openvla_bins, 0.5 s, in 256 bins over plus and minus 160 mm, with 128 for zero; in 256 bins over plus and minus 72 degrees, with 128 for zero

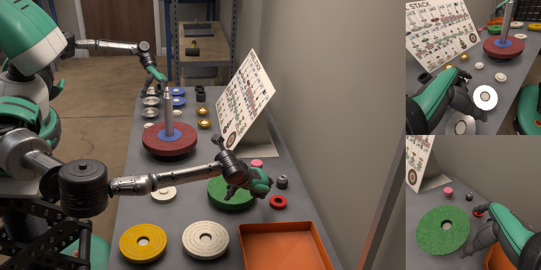R 124 163 1078, -14 63 77, 91 -21 35, 96, tips 15 -12 123, 24 105 124, 6 106 125, -10 40 66, -21 39 60. L -209 -158 1598, -21 97 10, -90 -23 36, 68, tips 15 10 124, 15 -103 125, 6 -44 74, -10 -40 66, -21 -39 60. Base. Camera 1574, 0 -85 -53

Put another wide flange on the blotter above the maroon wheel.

128 128 128 128 128 128 255 128 128 128 128 128 128 128 128 128 128 128 128 128 128 128 123 149 130 128 128 128 180 128 128 128 128 128 128 128 128 128 128 128 128 128 128 128 128 128 128
